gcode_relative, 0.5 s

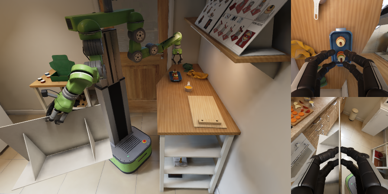R 363 -624 1235, -44 -53 -72, -87 45 20, 0, tips 18 -5 145, 18 8 146, -18 8 146, -18 -5 146. L 207 627 1057, 2 2 -100, -81 -59 -3, 20, tips 19 18 147, 18 -19 147, -18 -18 147, -18 18 147. Base. Camera 1016 -720 1662, -58 60 -55, 74 67 -5

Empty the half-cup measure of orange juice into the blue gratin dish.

T1 G91 G1 X-0.1 Y0.1 Z0.1
T2 G91 G1 X41.1 Y-29.3 Z0.4 A0.3 B-0.1 C-1.4 S20.7
M100 (base) -29.0 25.4 1.0
